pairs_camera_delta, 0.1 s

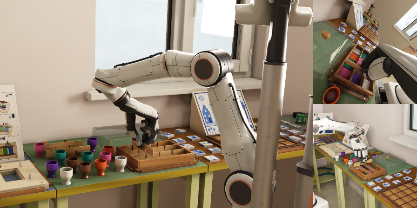R -52 143 1761, 4 96 28, 88 -16 45, 0, tips 21 58 176, 33 76 178, 8 77 178, -15 61 79, -31 59 72. Base. Camera 1382, 4 -97 -22

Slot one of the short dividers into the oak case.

position x=+0 y=+5 z=+1 rotation rx=+0.1 ry=+0.1 rz=+0.1 thumb thumb_x=+2 thumb_y=+29 thumb_z=-13 index index_x=-3 index_y=-16 index_z=-7 middle middle_x=+0 middle_y=-15 middle_z=-7 ring ring_x=+0 ring_y=+1 ring_z=+0 little little_x=+1 little_y=+0 little_z=+0 | base forward=+0 left=+0 turn_left=+0.0
